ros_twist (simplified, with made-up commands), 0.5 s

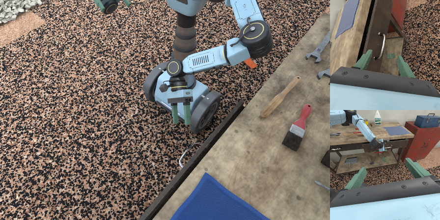R 391 -73 1123, 24 89 -40, 96 -15 24, 110. L 519 385 872, 56 58 -59, -1 -71 -70, 70. Camera 911 667 1659, -41 -39 -83, -66 75 -2

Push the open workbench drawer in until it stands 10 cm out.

finished: true
